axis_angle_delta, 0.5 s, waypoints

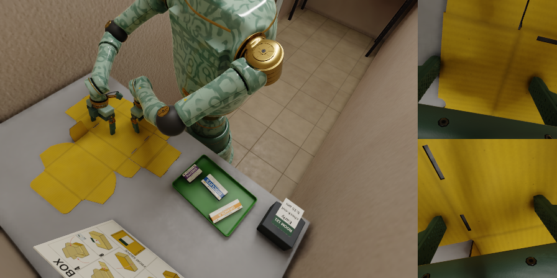R 475 -173 17, 22 7 -97, -31 95 0, 109. L 310 -83 15, 5 2 -100, 95 32 5, 110. Base. Camera 540 544 876, -40 -38 -84, -78 61 9

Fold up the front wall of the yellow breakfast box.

right position: -0.3 0.1 -1.9; rotation: -0.76 0.60 0.25 2.1; gripper: 11.0
left position: 1.3 0.4 1.1; rotation: 0.31 -0.85 0.42 1.8
base: 0.0 0.0 0.0
